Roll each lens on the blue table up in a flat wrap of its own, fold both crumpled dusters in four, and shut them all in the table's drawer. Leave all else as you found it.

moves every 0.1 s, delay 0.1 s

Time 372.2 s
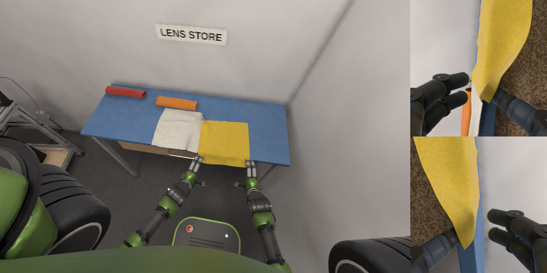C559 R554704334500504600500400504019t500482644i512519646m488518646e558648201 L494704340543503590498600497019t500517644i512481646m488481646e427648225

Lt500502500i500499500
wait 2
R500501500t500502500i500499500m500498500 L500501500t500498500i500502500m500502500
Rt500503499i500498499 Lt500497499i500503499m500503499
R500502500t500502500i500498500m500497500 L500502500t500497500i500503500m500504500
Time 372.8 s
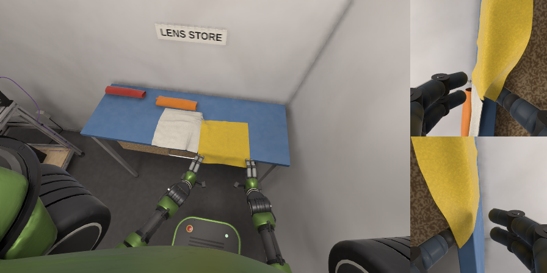C559 R554705334500504600500400504022t500480645i512519646m488519646e558648201 L494704340543503590498600497024t500521645i512480647m488480647e427648225

R500502500t500502500 L500502500t500497499m500503499
R500503499t500507498i500495499m500495498 L500503500t500493498i500505499m500506499
R500503499t500504500i500496500m500496500 L500503500t500496500i500504500m500505500
R500503499t500503501 L500503500t500498501i500504500
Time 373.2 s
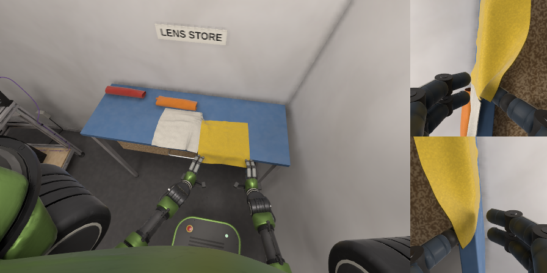C559 R554705334500504600500400504014t500485644i512516646m488515645e558648201 L494705340543503590498600497014t500516644i512484646m488485646e427648225

R499503500t500501501i500497501m500498501 L500503500t500499502i500503501m500503501
R499503500t500503501i500497501m500496501 L500503501t500497501i500504500m500503500
Rt500504500i500496500m500496500 Lt500496500i500505500m500505500
R500502499t500504500i500495500m500495500 L500502501t500495500i500505500m500505500
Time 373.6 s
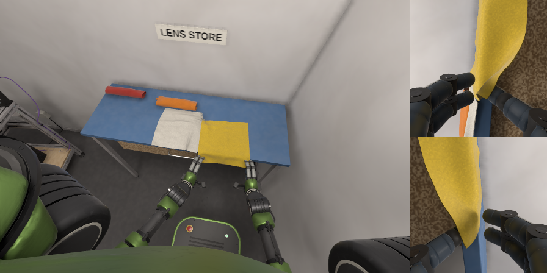C559 R554706334500504600500400504008t500487645i512513647m488512647e558649202 L494706340543503590498600497008t500514646i512488646m488489647e428648226

R500502499t500505500i500495500m500495500 L500502500t500495500i500505500m500505500
Rt500505500i500495500m500495500 Lt500495500i500505500m500505500
Rt500505500i500495500m500495500 Lt500495500i500505500m500505500
Rt500505500i500495500m500495500 Lt500494500i500505500m500506500
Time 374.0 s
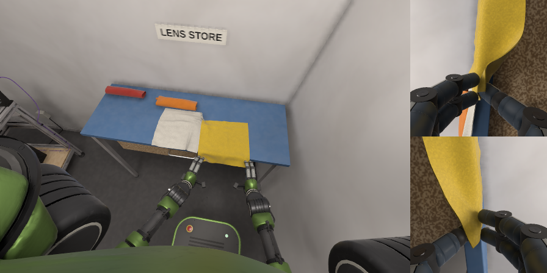C559 R554707334500504600500400504000t500492646i512507647m488507647e558649202 L494707340543503590498600497000t500509646i512493647m488493647e428648226

Rt500506500i500494500m500494500 Lt500495499i500506499m500507499
Rt500505499i500496499m500496499 Lt500493497i500505498m500505498
Rt500510495i500492496m500491496 Lt500486493i500511495m500511495
Rt500517491i500486493m500485493 Lt500480489i500515492m500515492
Rt500520489i500483492m500482492 L500500500t500479489i500516492m500517492
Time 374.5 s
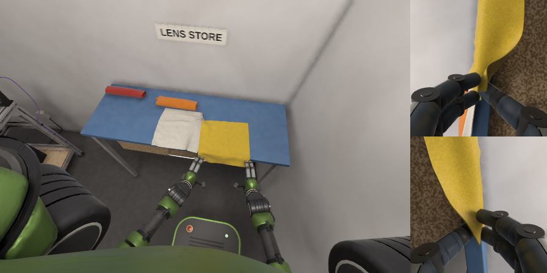C559 R554707334500504600500400504000t500494647i512505648m488506648e558649202 L494707340543503590498600497000t500508647i512494648m488495648e428648226

Rm500483492 Lm500513493
hold
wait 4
R500499496 L499499496
R500498492499500500500 L497497491499500500500
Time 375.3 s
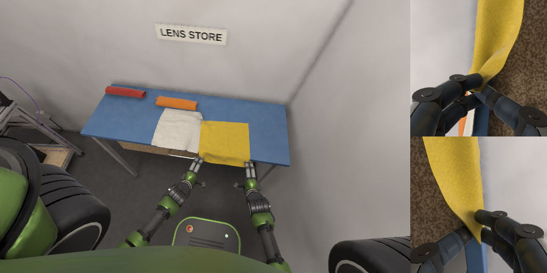C559 R554707334500504600500400504000t500495646i512504647m488504648e558649202 L494707340543503590498600497000t500504645i512496647m488500646e428649226

R500495486498500500500 L494494485498500501500
R499491482497500500500 L492491482497500501500
R499486482495499500500 L492485483495500502500
R499481486492500500500 L493480488493500503500
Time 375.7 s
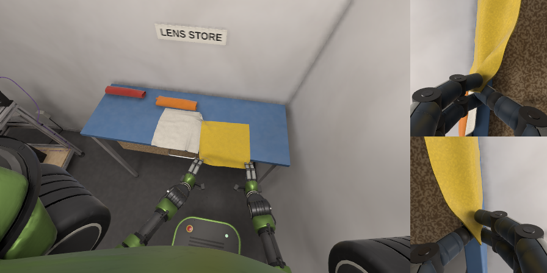C559 R554706331500505600500400505000t500495646i512504647m488504648e558647199 L492706337543505590498600495000t500504645i512496647m488500646e426647223

R500477494490500500500 L495476495491500504500
R501474500489500500500 L497474502489499505500
R501474505488500502500 L499473507488498503500
R501474509487501504500 L500473511487497502500
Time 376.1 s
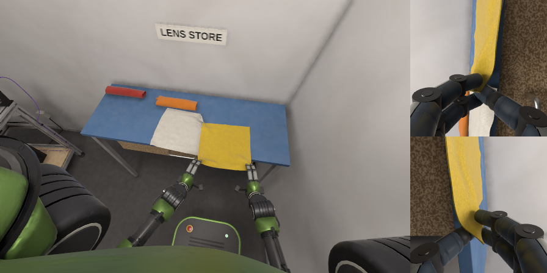C559 R554700328500515599500401515000t500495646i512504647m488504648e559645195 L490700335542515590494599487000t500504645i512496647m488500646e423645220

R501476513487502506500 L501475514487496500500
R501477516488502507500 L501477517486496499500
R501479518489502507500 L501479519486495498500
R501481520489502507500 L502481521487495497500
